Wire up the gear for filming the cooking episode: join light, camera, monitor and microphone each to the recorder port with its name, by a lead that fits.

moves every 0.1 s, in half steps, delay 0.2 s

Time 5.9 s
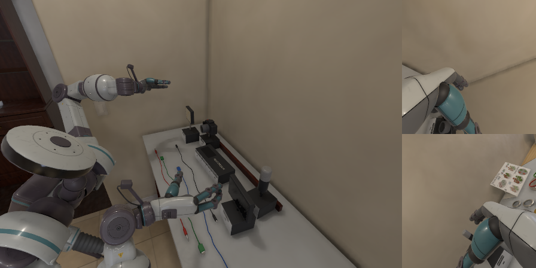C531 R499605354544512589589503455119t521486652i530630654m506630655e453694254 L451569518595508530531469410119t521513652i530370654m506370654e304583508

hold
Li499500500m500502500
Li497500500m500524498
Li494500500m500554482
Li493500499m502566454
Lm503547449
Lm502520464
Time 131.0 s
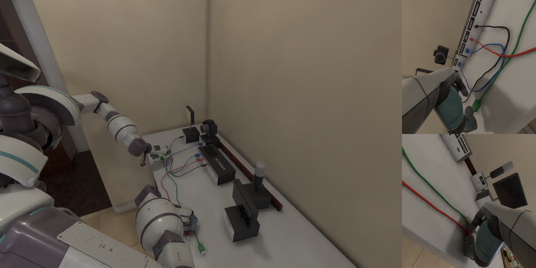C531 R486696364522588458595491530000t524544632i527572634m509554588e492616279 L432689498486580558407510465017t524468633i525416635m508446592e333600525

Rm500500496
R497506497
R497500497m500500496
R499492499
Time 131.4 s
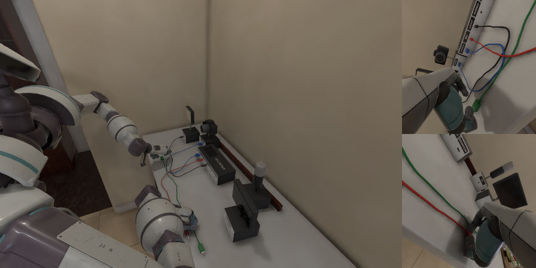C531 R486696364522588458595491530000t524544632i527572634m509554583e492616279 L432689498486580558407510465017t524468633i525416635m508446592e333600525

R500478500499498501500
R504464504497496503500t501507497i501492497m500501498e510476505
R512464513491490505500t501504498i501495498e516466512
R523472522483482508500m500502498e519462521
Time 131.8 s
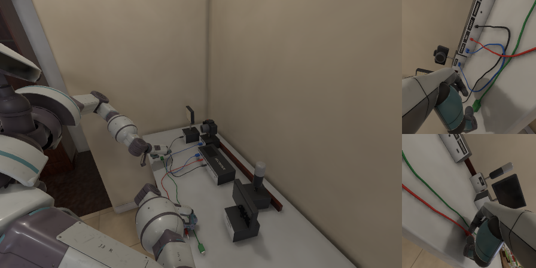C531 R486692364521588458595492532000t524544633i527572635m509554580e493613278 L433688498487580558407510465017t524468633i525416635m508446592e333600525

R534480534477472513500m500501499e521456529
R542486543472464517500t501505498e524450535
R548490549471462519500t501506497i501494497e524448538
R550490549474460519500t501508496i501493496e521450538
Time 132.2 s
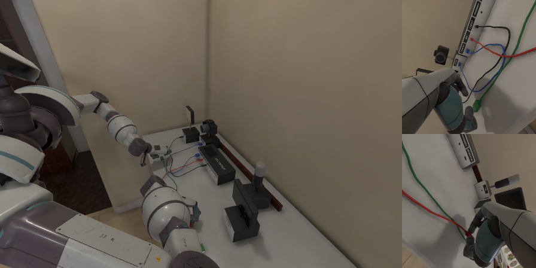C531 R492687370523582448587507549000t524544633i527572635m509556578e498604284 L433689498487580558407510465017t524468633i525416635m508446592e333600525

R550488552475458520500t502509496i502492496e518450535
R550490552476458522500t502510495i502490495e517454533
R556486555479458519500t502511494i502489494e513454534
R557488556481458520500e511458533
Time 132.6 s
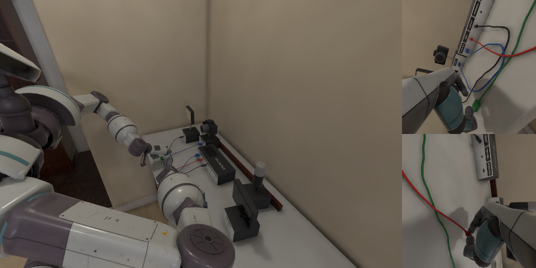C531 R503685381529575440566530569000t524544633i528571635m509556578e502594293 L433688498487580558407510465017t524468633i525416635m508446592e333600525

R560488556482456519500t502513494i502488494e510460534
R561490558484454518500
R563490559487454518500
R565490562488452516500
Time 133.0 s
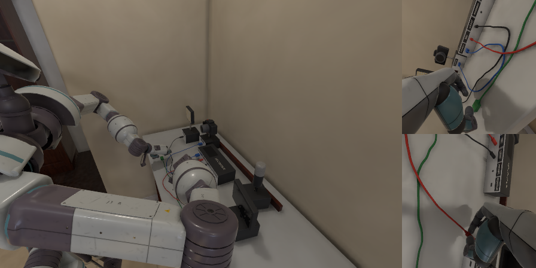C531 R516682392538571440537548580000t524544633i527571635m509556578e504585301 L433689498486580558407510465017t524468633i525416635m508446592e333600525

R567492561491452514500
R567494558494456511500e501482534
R565498549497466508500e500488530
R557502538500476506500e499498525
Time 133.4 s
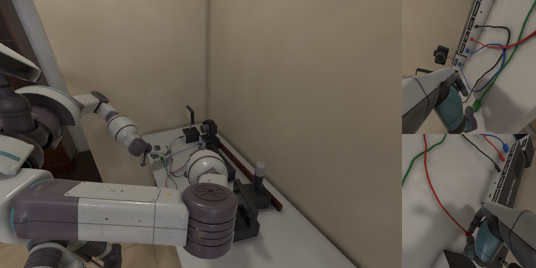C531 R531680405549571449504557582000t523544633i527571636m509556578e505581309 L433689498486580558407510465017t524468633i525416635m508446592e333600525

R540508523500488503500e499506517
R528506512e500504511
R513504505
Rt502509496i501491495
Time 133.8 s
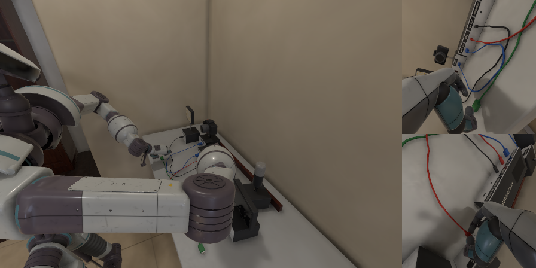C531 R541681411553572454493557582000t523544633i527571636m509556578e505581314 L433689498486580558407510465017t524468633i525416635m508446592e333600525

Rt502505498i501494497
hold
hold
hold
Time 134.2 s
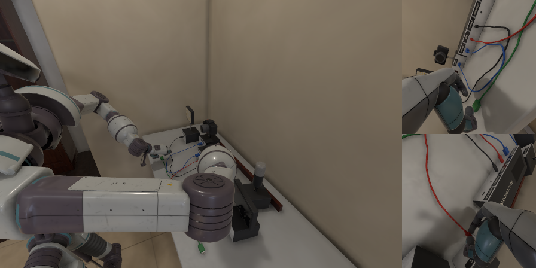C531 R541681412553572454493557582000t524544633i527571636m509556578e505581314 L433689498487580558407510465017t524468633i525416635m508446592e333600525

R505508490501500501500
R511516479500502503500
R515524469501504504500
R516526467501504504500
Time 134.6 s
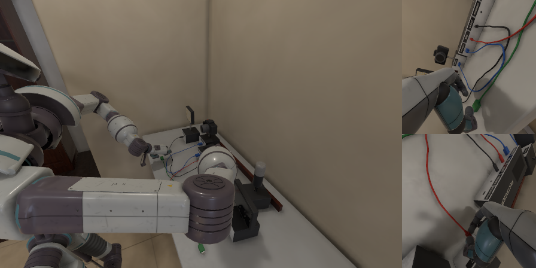C531 R542683409552572454493557582000t524543633i528571636m509556578e505582313 L432689498487581558407510465017t524468633i525416635m508446592e333600525

R517522471
R515516481500502503500
R510506493
R507502499
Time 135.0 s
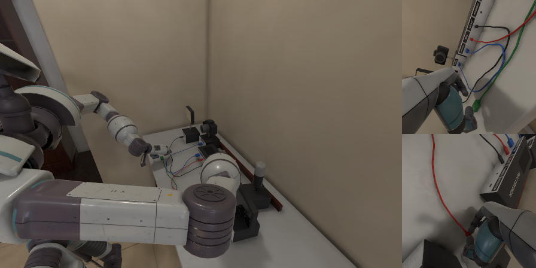C531 R545687404549574454494556582000t524543633i528571635m509556578e505585309 L433689498487580558407510465017t524468633i525416635m508446592e333600525

R507500502
R507500502
R507500502
R508500500
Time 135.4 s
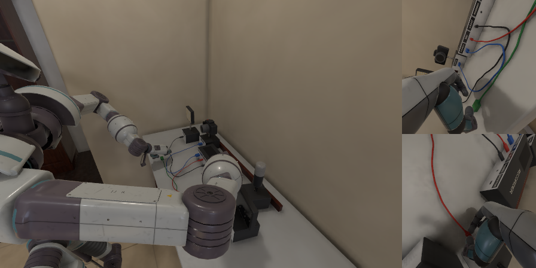C531 R547688404549574453494556582000t524543633i528571635m509556578e505585309 L433689498486580558407510465017t524468633i525416635m508446592e333600525

R508500500
R507500502
hold
hold
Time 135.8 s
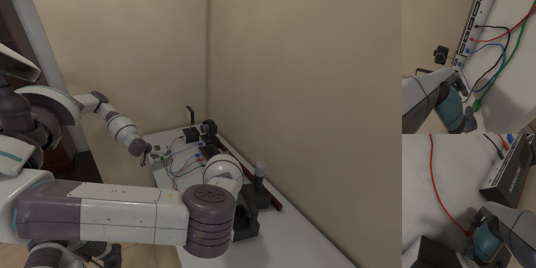C531 R548688404549574453494556582000t524543633i528571635m509556578e505585309 L433689498486580558407510465017t524468633i525416635m508446592e333600525

hold
R504500499t500508496i501493496
R508500500i501492496
R515500502t501509496
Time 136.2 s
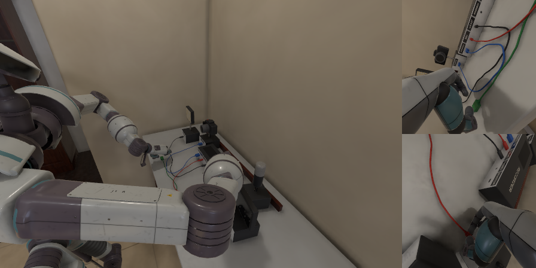C531 R549688404549574453494556582000t524544633i527571635m509556578e505585309 L433689498486580558407510465017t524468633i525416635m508446592e333600525

R520500504e501494510
R521498502t501510496i502490495
R521498502t501512495i502489494
R520500501t501514494i502487493
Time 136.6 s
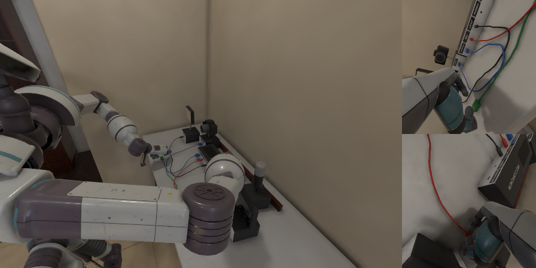C531 R551687404549574453493556582000t524544633i527571636m509556578e505585311 L432689498487580558407510465017t524468633i525416635m508446592e333600525

R520500501t501515492i502485491
R520502501t501517491i503484490
Rt501519490i504482490
R514504498i503483490
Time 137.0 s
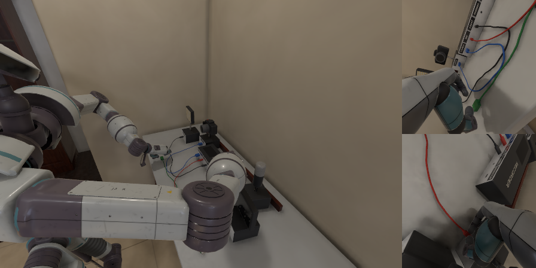C531 R554687405549574454493556582000t525544634i528571635m509556578e505585312 L432688498487580558407510465017t524468633i525416635m508446592e333600525

hold
hold
hold
R506502497t502514493i503487493
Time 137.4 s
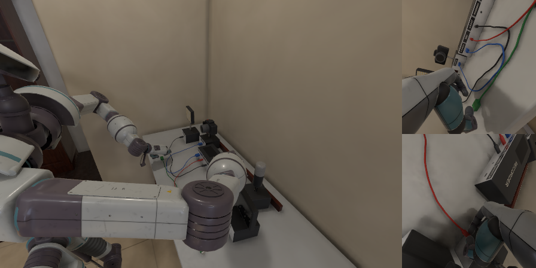C531 R554687405549574454493556583000t524544634i527570635m509556578e505585312 L432689498487580558407510465017t524468633i525416635m508446592e333600525

R501502499t501505498i501495498
R500502500t500499500i499500500
Ri499501500
Rt500498500
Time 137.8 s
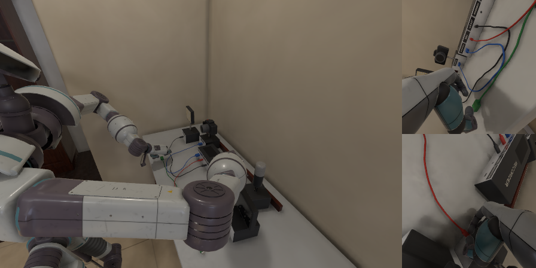C531 R554687405549574454494556582000t525544634i527570635m509556578e505585312 L433689498486580558407510465017t524468633i525416635m508446592e334600525

Ri500502500
R496502498497500500500t500496500i499504500
R492504497496498498500t500494500i499507500m500498504
R486506497494498497500t500496500m500498509
R482506495493496495500m500498509
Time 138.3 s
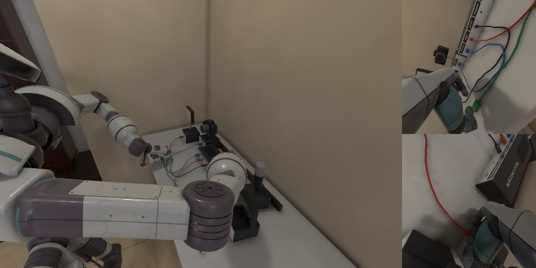C531 R553688405549573453493557582006t524539634i527575635m509555579e505585312 L433689498486580558407510465017t524468633i525416635m508446592e333600525

R480506494493496495500m500500508
R480506494493498495500m500501506
R485506495494498497500t500500499
R489506497494498497500m500501503
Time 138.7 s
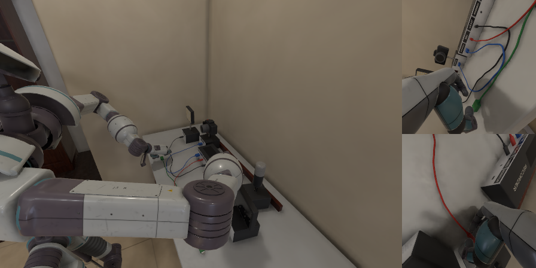C531 R550689403553569450493561579009t524537634i526579635m509554590e505585313 L433689498487580558407510465017t524468633i525416635m508446592e333600525

R494504497
hold
hold
R499500499t500501500i500498500
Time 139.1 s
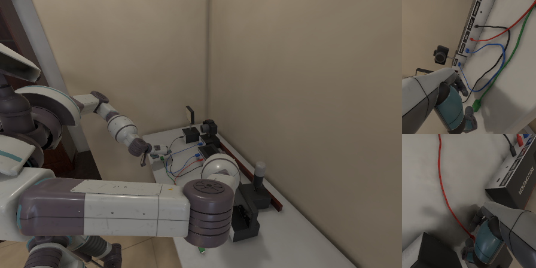C531 R548689403554567449494563577009t524538633i526579635m509555593e505585314 L433689498486580558407510465017t524468633i525416635m508446592e333600525

R497500497t500505500i501495500
hold
Ri501495500
Rt500502500i500496500
Rt500502500
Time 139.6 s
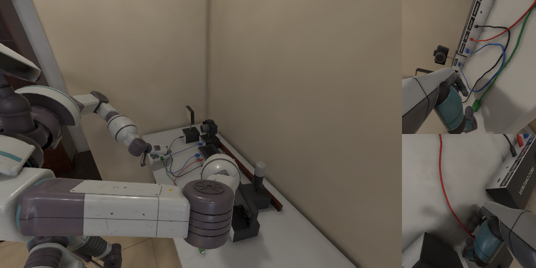C531 R548689403554567449494563577002t524542633i527573635m509555593e505585313 L433689498486580558407510465017t524468633i525416635m508446592e333600525

Rt500503500
Rt500500499i500499500
R503500500t500504497i501494497m500500497
R506500500t501509496i502490495m500499496
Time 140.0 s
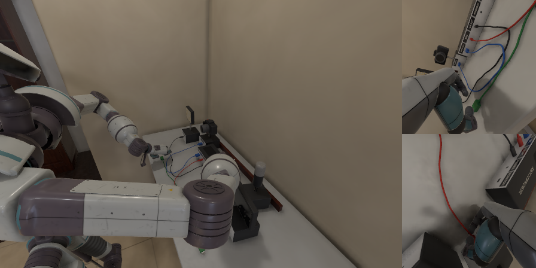C531 R548689403554567449494563577000t524544633i527571635m509555593e505585313 L433689498486580558407510465017t524468633i525416635m508446592e333600525

R510500502t501510496i502490495m500499496
R511500503t500506498i501494497m500500496
R515500502i501495498m500500496
R518500502t500505499i501496499m500500496
